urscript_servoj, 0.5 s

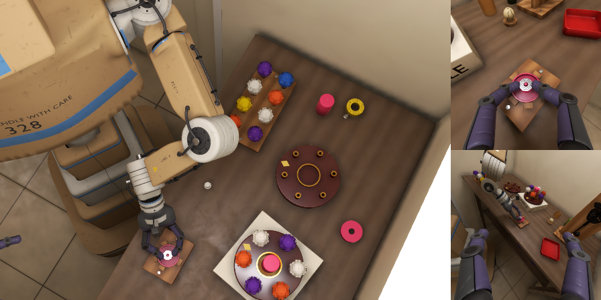R joints 27 63 -4 126 -67 19 147, 361 -211 285, 29 83 -48, 95 -20 23, 126, tips 0 -74 146, 0 74 147. L joints 85 3 -130 104 -44 -61 -100, 439 71 38, 71 -16 -68, -22 -97 0, 18, tips 0 18 145, 0 -17 146. Torso joints 575. Base. Camera 608 156 1422, -24 12 -96, 46 89 0
servoj([0.4741, 1.0929, -0.0726, 2.2028, -1.1717, 0.3301, 2.5603]) # right
rq_move(0) # right
set_thumb([0.000, -0.074, 0.146]) # right
set_index([0.000, 0.074, 0.147]) # right
servoj([1.4821, 0.0510, -2.2618, 1.8088, -0.7693, -1.0615, -1.7513]) # left
rq_move(219) # left
set_thumb([0.000, 0.018, 0.145]) # left
set_index([0.000, -0.017, 0.146]) # left
set_torso([0.575])
set_base([0.000, 0.000, 0.0000])

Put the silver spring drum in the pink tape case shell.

servoj([0.4770, 1.0936, -0.0724, 2.2035, -1.1726, 0.3315, 2.5629]) # right
servoj([1.4779, 0.0565, -2.2554, 1.8094, -0.7672, -1.0638, -1.7624]) # left
rq_move(191) # left
set_thumb([0.000, 0.025, 0.146]) # left
set_index([0.000, -0.024, 0.146]) # left
set_base([0.000, 0.000, -0.0006])
